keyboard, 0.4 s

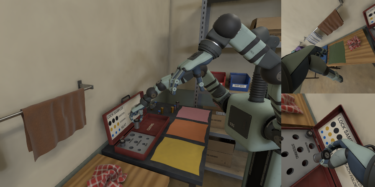R -33 475 929, 0 100 0, -100 0 0, 26, tips 13 18 104, 20 57 105, 5 57 105, -8 36 47. L 140 145 487, 0 100 0, 99 0 16, 81, tips 13 10 103, 18 -89 104, 3 -89 105, -11 -90 102. Base. Camera 616, -1 30 95, 100 2 0

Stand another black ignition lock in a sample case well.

R> a47 f13 s32 q3 x15
